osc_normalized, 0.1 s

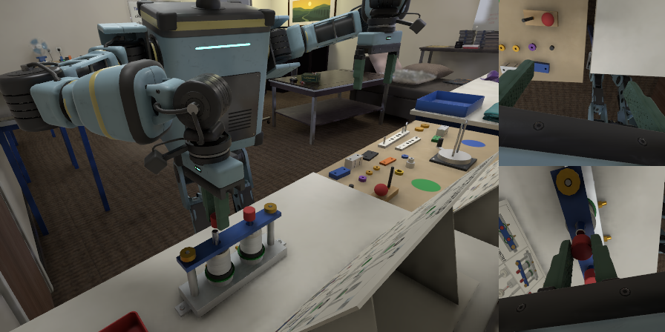R 514 -231 158, 0 0 -100, -99 -17 0, 23. L 395 298 312, 0 0 -100, 0 -100 0, 110. Base. Camera 900 -379 462, -78 44 -45, 51 86 -4

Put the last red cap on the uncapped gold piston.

[0.005, -0.014, -0.006, 0.000, 0.000, 0.000, 1.00, 0.000, 0.000, 0.000, 0.000, 0.000, 0.000, -1.00, 0.000, 0.000, 0.000]
